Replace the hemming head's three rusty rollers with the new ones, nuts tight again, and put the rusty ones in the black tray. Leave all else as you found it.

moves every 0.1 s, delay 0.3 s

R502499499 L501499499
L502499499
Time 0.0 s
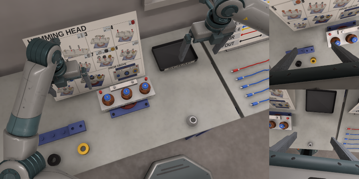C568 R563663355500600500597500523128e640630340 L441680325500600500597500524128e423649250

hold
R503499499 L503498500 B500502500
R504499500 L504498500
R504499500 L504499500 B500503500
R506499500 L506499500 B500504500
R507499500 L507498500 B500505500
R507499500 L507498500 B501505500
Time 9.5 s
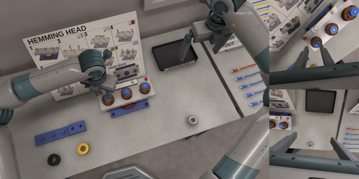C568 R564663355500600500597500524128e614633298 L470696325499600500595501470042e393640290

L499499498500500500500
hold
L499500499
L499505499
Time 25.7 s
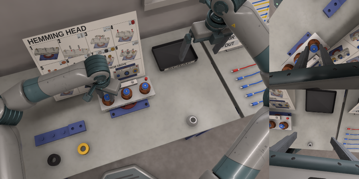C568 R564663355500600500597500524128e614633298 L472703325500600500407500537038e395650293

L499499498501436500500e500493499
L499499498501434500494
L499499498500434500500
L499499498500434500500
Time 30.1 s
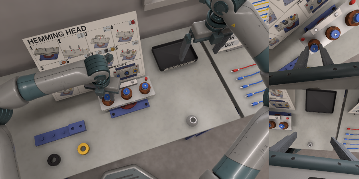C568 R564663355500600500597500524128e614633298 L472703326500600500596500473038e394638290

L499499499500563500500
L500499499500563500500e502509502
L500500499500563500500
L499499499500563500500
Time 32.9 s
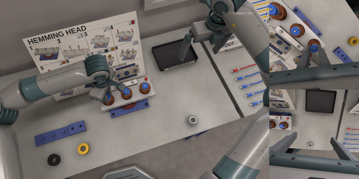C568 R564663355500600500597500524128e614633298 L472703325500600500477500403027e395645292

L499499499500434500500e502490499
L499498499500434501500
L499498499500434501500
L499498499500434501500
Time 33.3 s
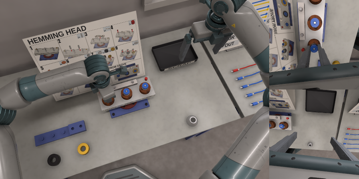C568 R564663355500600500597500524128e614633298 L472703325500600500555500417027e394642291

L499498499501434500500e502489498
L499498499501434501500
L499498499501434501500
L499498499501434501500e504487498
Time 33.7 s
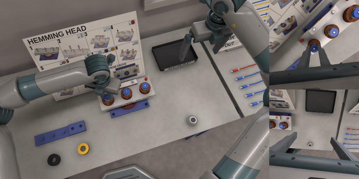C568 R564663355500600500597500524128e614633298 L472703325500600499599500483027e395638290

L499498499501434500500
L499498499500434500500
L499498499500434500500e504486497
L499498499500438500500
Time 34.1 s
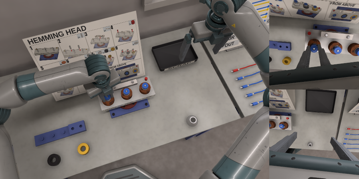C568 R564663355500600500597500523128e614633298 L472703325500600500580500561027e395633289

L499498499501457501500
L499498499500478501500
hold
hold
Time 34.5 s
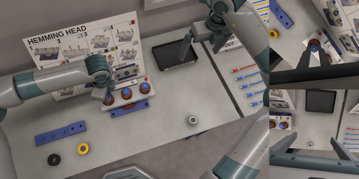C568 R564663355500600500597500524128e614633298 L472703325500600500503500600027e396627288

hold
L499498499500508500515
L499499499500518500511
L499499499500535500500
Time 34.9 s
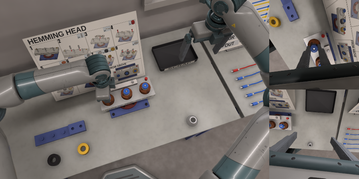C568 R564663355500600500597500523128e614633298 L472703325500600499492501600027e396627288

L499500498500550500500e498512503
L499499498500559499500
L499499498500562499500
L499499499500563500500e500514504
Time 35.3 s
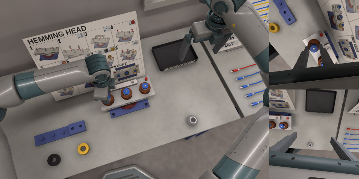C568 R564663355500600500597500524128e614633298 L472703326499600500520500598038e396629289

L499500499500563500500
L499499499500563500500
L500500498500563500500e501513504
L499499499500563500500
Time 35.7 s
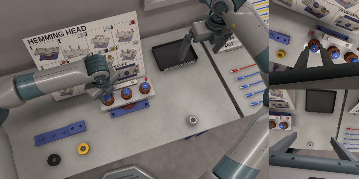C568 R564663355500600500597500524128e614633298 L472703325500600500576500565038e395633289

L499500498500563500500
L499500499500563500500e502511503
L499500499500563500500
L500499499500563500500
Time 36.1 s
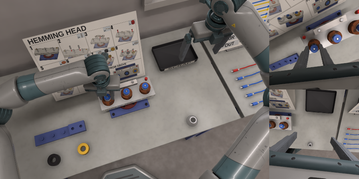C568 R564663355500600500597500524128e614633298 L472703326500600500600500492038e395637290

L500499498500563500500
L499499498500563500500e501509502
L499499499500563500500
L499499499500563500500
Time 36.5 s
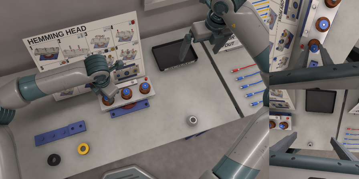C568 R564663355500600500597500523128e614633298 L472703326500600500565500424038e394641291

L499499499500563500500
L500499499500563500500e500507501
L499500498500563500500
L500500498500563500500
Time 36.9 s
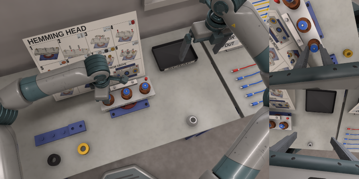C568 R564663355500600500597500524128e614633298 L472703325500600500483499401038e395645292

L500500498500563499500
L500499499500563499500e501506501
L499499499500562500500
L499499499500562500500
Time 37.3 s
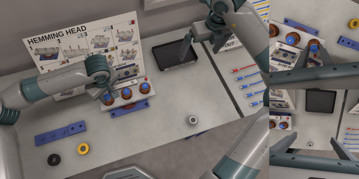C568 R564663355500600500597500524128e614633298 L472703325499600500425499434038e395647292

L499499499500560500500
L499499499500547499500
L499499499500527500485
L499499498500493500500e501497500
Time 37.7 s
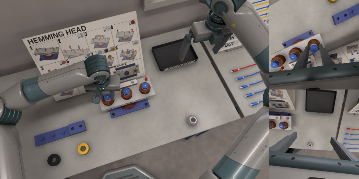C568 R564663355500600500597500524128e614633298 L472703325499600500401500515038e395650293

L500499498500462500500
L499499498501442500500
L499499499501435500500
L499499499500434500500e502493500
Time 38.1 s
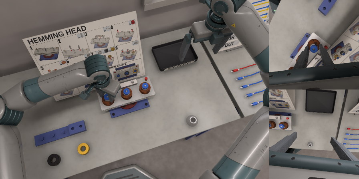C568 R564663355500600500597500524128e614633298 L472703326500600500409500542038e395650293

L499499499500434500500
L499499499500434500494
L499499499501434501500
L499499499500434501500
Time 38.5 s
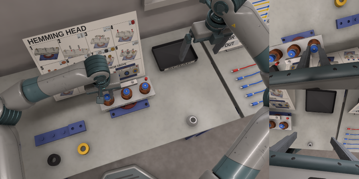C568 R564663355500600500597500524128e614633298 L472703325500600500409500459027e395647292

L499499499500434501500e501492499
L499499499500434500500
L499499499500434500500
L499499499500434500500e502491499
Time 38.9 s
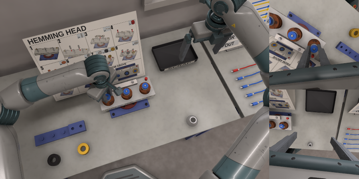C568 R564663355500600500597500524128e614633298 L472703325500600500458500409026e395646292

L499499499500434501500
L499499499500434501500
L499499499500434501500
L499499499501434500500e500490498
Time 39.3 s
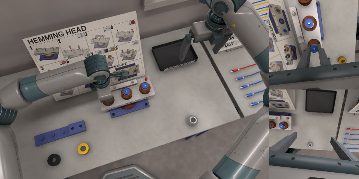C568 R564663355500600500597500523128e614633298 L472703325500600500537500407026e394642291

L499499499501434500500
L499499499501434500500
L499499499500435500500e502489498
L499499499500435500500
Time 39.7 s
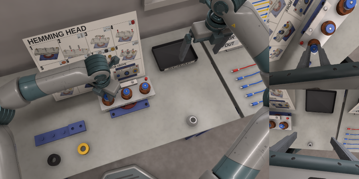C568 R564663355500600500597500524128e614633298 L472703325500600500593500463026e395639291

L499499499500434501500
L499499499500434501500
L499499499500434501500e504486497
L499499499501434500500
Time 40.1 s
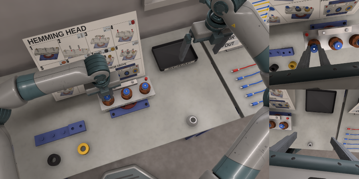C568 R564663355500600500597500523128e614633298 L472703325500600500586500551026e395634289

L499498499501438500500
L499497499501457500500
L499497499500478500500
L499497499
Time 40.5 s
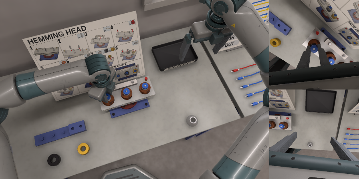C568 R564663355500600500597500523128e614633298 L472703325499600500521501598026e396628288

hold
hold
hold
hold
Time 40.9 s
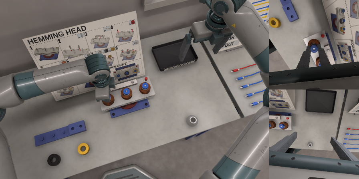C568 R564663355500600500597500523128e614633298 L472702326500600499493501600026e396627288

hold
L499498498
L499498497
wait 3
L499499498500500500515
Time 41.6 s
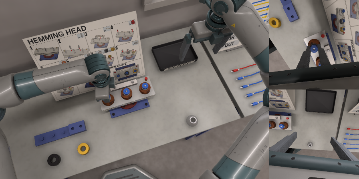C568 R564663355500600500597500524128e614633298 L472702325500600500493500600026e396627288

L499499498500500500512
hold
L499499499
L499502499
L499507499
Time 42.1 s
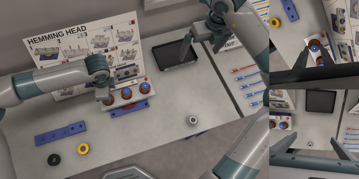C568 R564663355500600500597500524128e614633298 L472702325500600500493500600039e396627288

L500510499501500499500
L500508499
hold
L499501499
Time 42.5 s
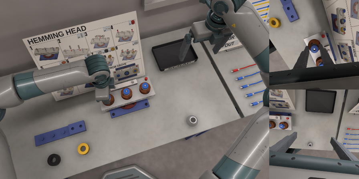C568 R564663355500600500597500523128e614633298 L472704325500600500493500600038e396628288

hold
L499499499500500500486
hold
hold
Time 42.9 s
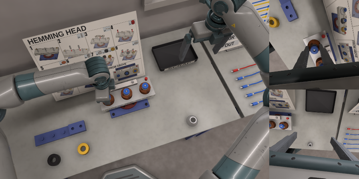C568 R564663355500600500597500524128e614633298 L472705325500600500493500600038e395629288

L499499499500500500493
hold
L500499499500500500504
L500499498
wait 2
L499499499
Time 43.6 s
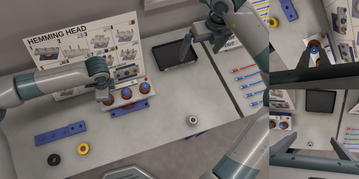C568 R564663355500600500597500524128e614633298 L472705325500600500493500600028e395629288

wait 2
R492502496500501500500e498495500 L499491499
R482505493501502500460e497491500 L499482499
R467510488501504500460e493483500 L496474499
R455514484500506500460e488480502 L490472499
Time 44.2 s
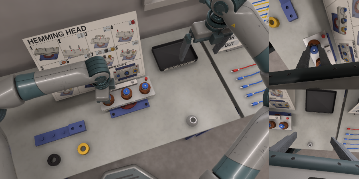C568 R564663355500600500597500524128e614633298 L472705325500600500493500600028e396629288

R446518481500508500471e483483507 L474476501
R441520480500508500500e479490513 L458482504
R439521479500508501500e476496517 L444490505
R439522479500508501500e472497519 L437494506
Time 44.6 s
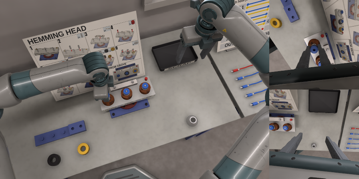C568 R554667352500600500598500519088e612628297 L471698325500600500493500600028e395625287

R439522478500509501500e469497520 L434496506500500501500
R439522478500509501500e465497521 L433497506
R439521479500509501500e460497522 L432499506
R439521479500508501500e458498521 L433500507
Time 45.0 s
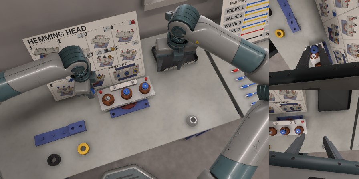C568 R533675346501600501600499509069e604625302 L454693328501600500493500600028e382624281

R439521479499508501500e455499521 L435501507
R439522479499508501500e453505522 L439501506
R440522479500508501500e450508522 L452501504
R440522479500508501500e448506519 L466501503
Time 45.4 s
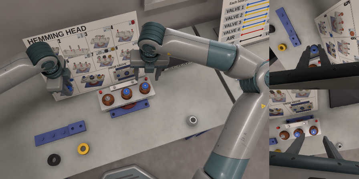C568 R512683338501600501600499498069e591623310 L430693330500600500493500600028e367627272

R443520480500508501500 L482500501
R447519481500508501500
R458515485500506501500
R470511489500504501500
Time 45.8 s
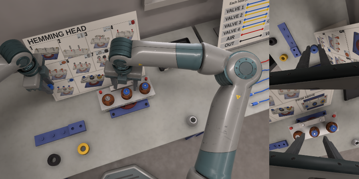C568 R490691331501600500599499488069e573624317 L411694333500600500493500600028e358630266

R485505494
R494502496
R499499498
hold
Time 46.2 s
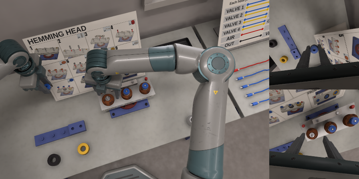C568 R474697326501600500598499480069e558625320 L409694333500600500493500600028e358630265

hold
L500499499
hold
L501499499
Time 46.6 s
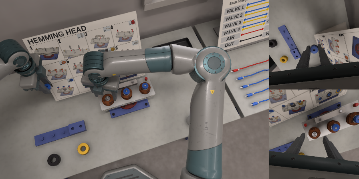C568 R472698325500600500598500479069e556625321 L409694333500600500493500600028e358630265

R502498498
hold
hold
L501499499
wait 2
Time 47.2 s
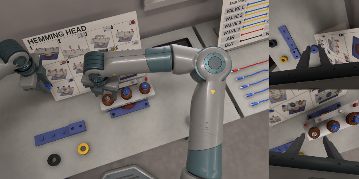C568 R472698325500600500598500479069e557625321 L409694333500600500493500600028e358630265

R501506500
R501513500
R501523500
R501529500
R501529500
R501523500e498512504
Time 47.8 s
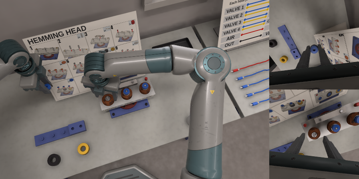C568 R472700325500600500598500479069e557626321 L409694333500600500493500600028e358630265

R501513499
R500506499
R500502499
hold
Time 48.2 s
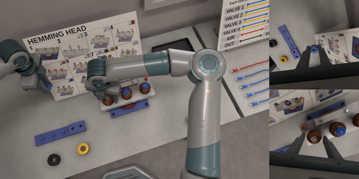C568 R472711326500600500598500479069e556632323 L410694333500600500493500600028e358630265

hold
R501499499500500500479
hold
hold
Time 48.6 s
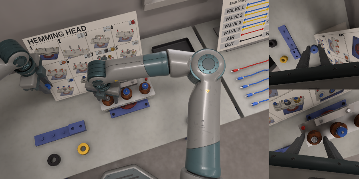C568 R472711326500600500598500479069e556632323 L409694333500600500493500600028e358630265

hold
hold
R501499499500500500490
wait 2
R501491499
R501482499501500501500
R500469499
R501461499
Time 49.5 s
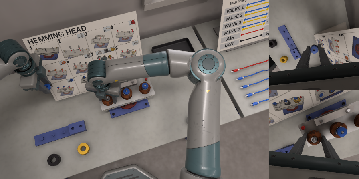C568 R472711326500600500598500479056e556632323 L409694333500600500493500600028e358630265

R504461501500501500500
R509466505
R521477514e516493495
R534485524500502500500e528497494
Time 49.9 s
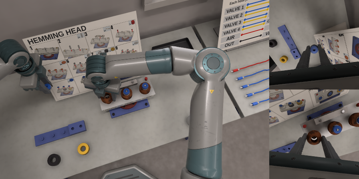C568 R472699326499600501598501479056e558626321 L410694333500600500493500600028e358630265

R546493532
R551498536500503500500
R553503537
R553506537500503499500
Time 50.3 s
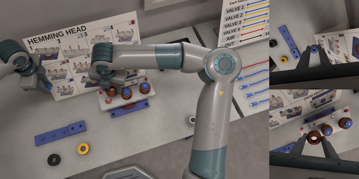C568 R480694332500600500597500477056e563624319 L409694333500600500493500600028e358630265

R552508537e534514493
R551509537501503500500e530513493
R551510537501503500500e528514493
R551511537e524515494
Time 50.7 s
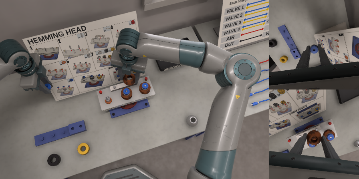C568 R499695345499600500597500475056e578628317 L410694333500600500493500600028e358630265

R551512537500502499500e519514495
R551513536500503499500e517513495
R551513536e515514496
R550514536501503500500e512513497
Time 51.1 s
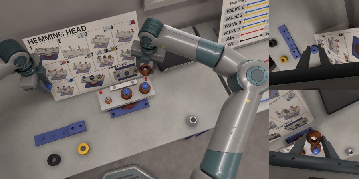C568 R517699359499600500596501472056e589633314 L410694333500600500493500600028e358630265

R550516536
R549517536501503500500
R549517536
R549519536501503499500
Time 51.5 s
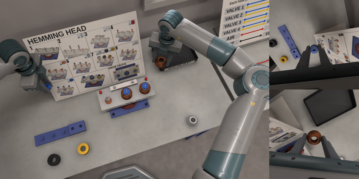C568 R536705373499600499595501469056e596638312 L410694333500600500493500600028e358630265

R548520535
R546522534501503499500
R542524532
R537526528501502500500
